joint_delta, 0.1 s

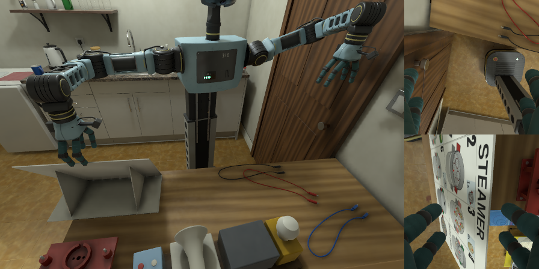R joints 87 95 -81 90 90 -96 8, 376 -568 287, 0 -1 -100, 98 -22 1, 64, tips 19 -40 131, 19 40 131, -19 40 131, -19 -39 131. L joints 155 70 -133 99 112 -106 114, 414 390 439, 0 0 -100, 0 -100 0, 112, tips 19 66 131, 19 -66 131, -19 -66 131, -19 66 131. Torso joints 841. Base. Camera 904 -349 697, -75 27 -61, 33 94 2

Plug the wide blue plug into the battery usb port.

R539586494601512468515501t500500500i500500500m500501500r500500500 L499503504502498497501500
